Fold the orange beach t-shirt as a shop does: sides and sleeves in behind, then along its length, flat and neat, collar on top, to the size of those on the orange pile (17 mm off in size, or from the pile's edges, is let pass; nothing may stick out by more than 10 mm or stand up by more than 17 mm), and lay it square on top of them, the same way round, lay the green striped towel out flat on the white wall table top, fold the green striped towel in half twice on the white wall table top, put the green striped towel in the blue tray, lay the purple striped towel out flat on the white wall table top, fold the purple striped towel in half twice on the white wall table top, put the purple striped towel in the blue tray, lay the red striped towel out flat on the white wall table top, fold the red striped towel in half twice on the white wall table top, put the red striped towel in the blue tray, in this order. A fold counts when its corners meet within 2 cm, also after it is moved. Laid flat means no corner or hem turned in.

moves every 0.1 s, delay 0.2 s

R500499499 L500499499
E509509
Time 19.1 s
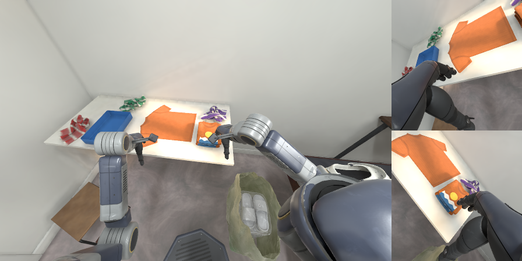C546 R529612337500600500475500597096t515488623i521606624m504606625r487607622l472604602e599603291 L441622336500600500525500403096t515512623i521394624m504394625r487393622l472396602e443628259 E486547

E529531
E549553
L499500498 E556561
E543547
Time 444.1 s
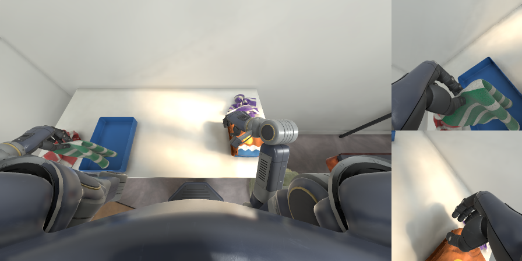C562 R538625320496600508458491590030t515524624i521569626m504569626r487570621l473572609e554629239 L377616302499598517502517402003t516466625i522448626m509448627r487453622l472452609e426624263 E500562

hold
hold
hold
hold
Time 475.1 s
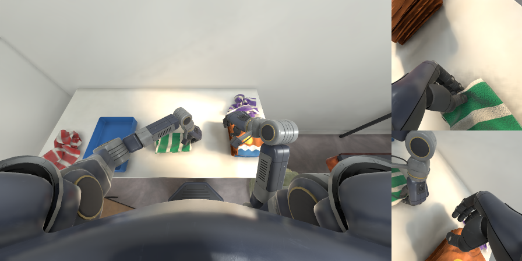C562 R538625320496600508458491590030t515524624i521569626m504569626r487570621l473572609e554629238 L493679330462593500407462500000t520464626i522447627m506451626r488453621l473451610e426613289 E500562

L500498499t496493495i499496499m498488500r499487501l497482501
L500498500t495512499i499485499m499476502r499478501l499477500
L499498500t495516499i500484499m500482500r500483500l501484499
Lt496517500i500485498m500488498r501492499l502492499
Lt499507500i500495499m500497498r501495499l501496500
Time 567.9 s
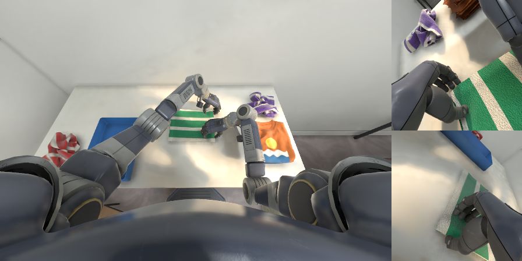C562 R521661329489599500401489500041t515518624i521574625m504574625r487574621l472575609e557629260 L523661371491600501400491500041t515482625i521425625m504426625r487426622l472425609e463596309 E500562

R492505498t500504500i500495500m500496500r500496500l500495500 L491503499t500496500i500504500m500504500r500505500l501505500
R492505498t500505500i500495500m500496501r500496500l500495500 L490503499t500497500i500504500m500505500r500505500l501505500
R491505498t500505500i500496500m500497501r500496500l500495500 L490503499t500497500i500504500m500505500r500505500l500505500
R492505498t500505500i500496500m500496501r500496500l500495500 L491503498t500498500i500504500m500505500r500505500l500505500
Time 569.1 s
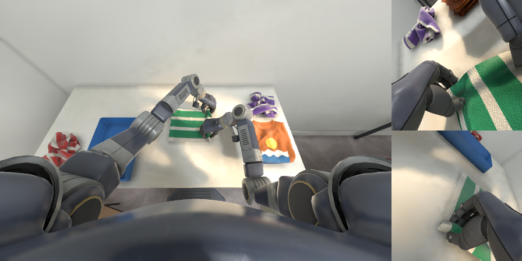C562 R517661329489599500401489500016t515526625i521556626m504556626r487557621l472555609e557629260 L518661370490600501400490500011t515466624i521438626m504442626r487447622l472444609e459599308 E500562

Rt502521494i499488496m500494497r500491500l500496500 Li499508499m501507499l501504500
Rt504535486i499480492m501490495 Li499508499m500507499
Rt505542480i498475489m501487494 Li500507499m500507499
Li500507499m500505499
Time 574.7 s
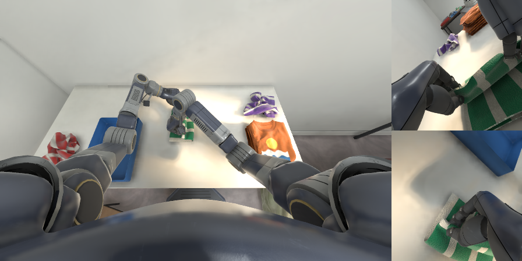C562 R482651329537593500407537499003t518532625i521550626m507550625r487547622l472549609e544618287 L478650371533594500406533500000t514462624i522449626m502453626r487453622l473451609e434607299 E500562

R497503498 L496504501500500499500
R499502498500501499500 L498501501501500499500
R501501498
hold
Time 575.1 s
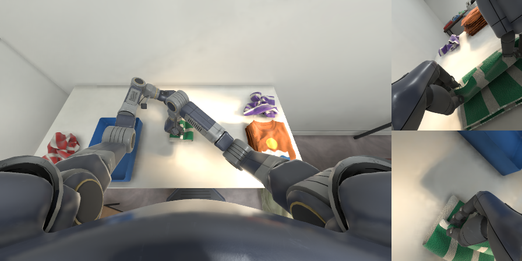C562 R480654329542591500409542499003t518532625i521550626m507550625r487547622l472549609e541616289 L475653371537593500407537500000t514462624i522449626m502453626r487453622l473451609e433606299 E500562

L501499500
hold
R501501498 L500500500
R500501498500500499500 L499501500500500500500
R499502497500500498500 L497503500500500499500
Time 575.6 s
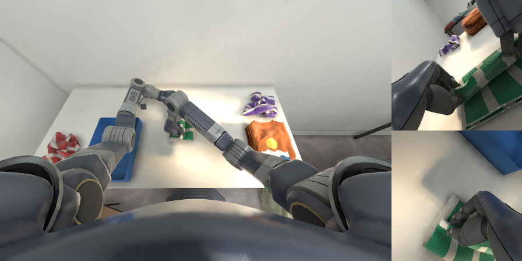C562 R480654329542591500409542500003t518532625i521550626m507550625r487547622l472549609e541616289 L475654371538593500407538500000t514462624i522449626m502453626r487453622l473451609e433606299 E500562

R498503497500500498500 L496504500
R498503498500500498500 L496504500501500499500
R499503498500500497500 L496504501501500499500
R499502498 L497503501500500499500
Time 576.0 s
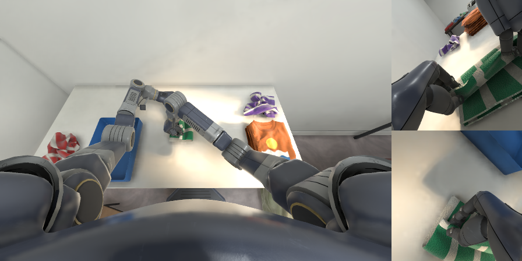C562 R479655329544590500410544500003t518532625i521550626m507550625r487547622l472549609e540615289 L473655371539592500408539500000t515462624i522449626m502453626r487453622l473451609e433606300 E500562

R500502498500500499500 L499502501
hold
R501500497l501500500 L500499500
hold
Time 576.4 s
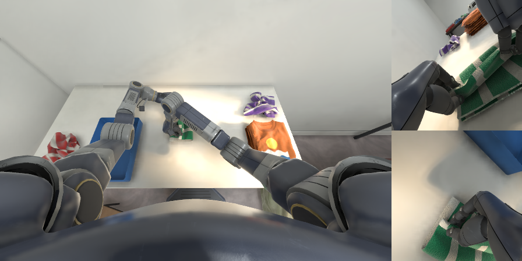C562 R478656330546589500411546499003t518532625i521550626m507550625r487547622l472549609e539615290 L472657371541591500409541500000t515462624i522449626m502453626r487453622l473451609e433604302 E500562

hold
L499499500t505465483
L498499500t503477490i498512495m502503497r499493501l498494501
L496499500t501501499i499493500m501486500r499479502l498482501
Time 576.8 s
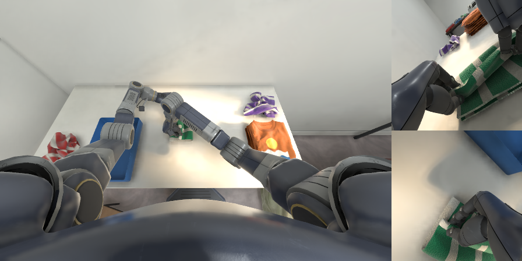C562 R478656330547589501411547499003t518532625i521550626m507550625r487548622l472550610e539615290 L472657371541591500409541500000t515462624i522449626m502453626r487453622l473451609e433604302 E500562

L495498500t500518501i499481500m501480500r500478501l499477500
L494498500t500522501i499481499m501478499r500482499l501480499
L494498499i499484499r501490498
L495497499t500507500i500493499m501493500l501495499
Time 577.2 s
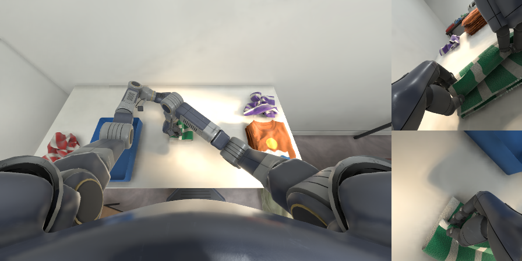C562 R478656329547588500412547499003t518532625i521550626m507550625r487547622l473549609e539615290 L470657372540591500409540500010t516465624i521440626m503440625r486435624l471434610e432604302 E500562

L495495498t500501500i500498500
L494493498
L494491498
L496487499500500503500
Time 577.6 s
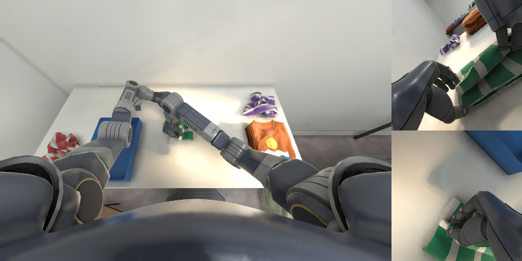C562 R478656329547589500411547499003t518532625i521550626m507550625r487547621l473549609e539615290 L467656372540592500408540500041t515482624i521425625m504426625r487425622l472423609e431603302 E500562

L498484498500500506500
L500482498500500508500
L502483498500500508500
L502489499500500505500
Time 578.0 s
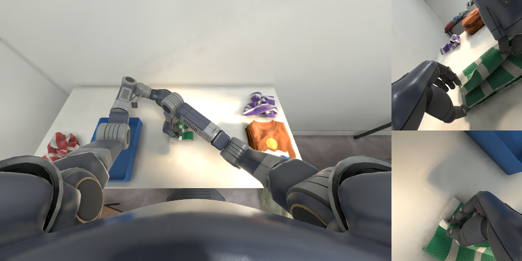C562 R478656329546589500411546499003t518532625i521550626m507550625r487547621l473549609e539615290 L465651372536593500407536500040t515481624i521425626m504426625r487425622l472423609e429604300 E500562

hold
hold
hold
Rt502537483i498482492m498492496r500504501l499503501
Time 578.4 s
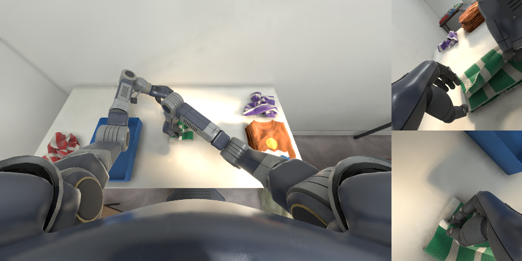C562 R478656329546589500411546499003t518532625i521550626m507550625r487547621l473549609e539615290 L464647372529596500404529500040t515481624i521425626m504426625r487425622l472423609e429605300 E500562

R500498499t499516494i500502499m497508500r499516502l496513502
R499498499t497488500i500527502m498523502r498531501l497527502
R498497499t497476500i500531500m498531500r500528500l501532499
R498496499t498471500i499523498m499525499r502516499
R498495499t499485499i500512498r502510499
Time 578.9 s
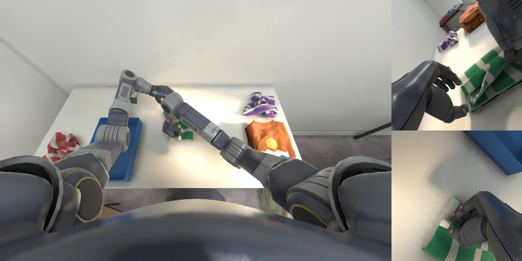C562 R478656329547588500412547499012t517533624i521560627m505561626r486564623l469563612e538615290 L465647372529596500404529500040t515481624i521425626m504426625r487425622l472423609e429605300 E500562

R498494499t500496499m500504499l501504499
R498493500t500501500i500502500r500504499
R497492500
R496491498t500501500
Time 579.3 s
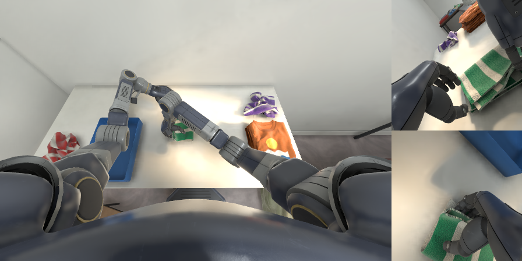C562 R476654329547588500412547500062t515508624i521584625m504585625r488583622l472586610e537614291 L465647372529596500404529500040t515481624i521425626m504426625r487425622l472423609e429605300 E500562

R497487496500500503500
R498483494500501506500
R501480491500503508500
R503477489500506509500
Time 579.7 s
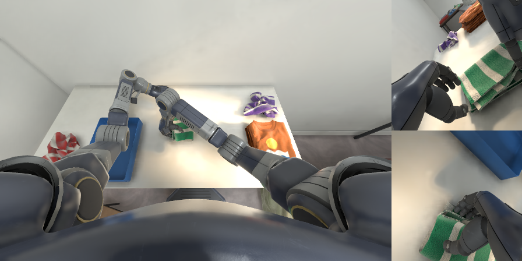C562 R475650329545589500411545499061t515509624i521585625m504585625r488585621l472587609e537613291 L465647372529596500404529500040t515481624i521425626m504426625r487425622l472423609e429605300 E500562

R506476486501509510500
R507478484501510510500
R506487489500506506500
R503495496
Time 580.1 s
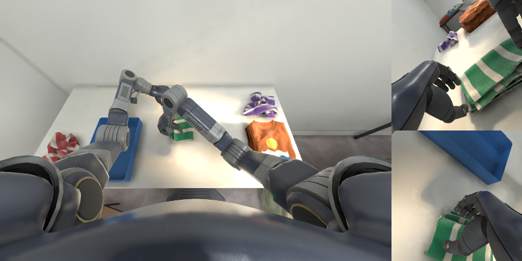C562 R475640324532595498406533508061t515509624i521585625m504585625r488585621l472587609e540616288 L465647372529596500404529500040t515481624i521425626m504426625r487425622l472423609e429605300 E500562

L500499499
hold
R500500499t500504500i500496500m500496501r500496500l500496500 Lt500497500i500504500m500503500r500503500l500503500
R499502501500499500500t500512500i500488500m500488501r500488500l500489500 L499499497t500491499i500505499m500502500
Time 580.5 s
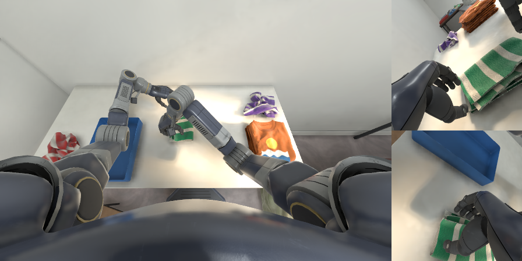C562 R476637322527596496405527513061t515509624i521585625m504585625r488585621l472587609e542618285 L464647372529596500404529500040t515481624i521425626m504426625r487425622l472423609e429605300 E500562

R498505503500497500500t500512500i500488500m500488500r500488500l500489500 L496500497t500497500i500503500m500502500
R496509505500495499500t500503500i500498500m500499500r500495500l500495500 L493502496
R495511507500494499500t501514498i500493499m500497499r500496500l500496500 L492504495500500499500i500499500
R494514507500494499500t500503500i500496500m500496500 L491506493
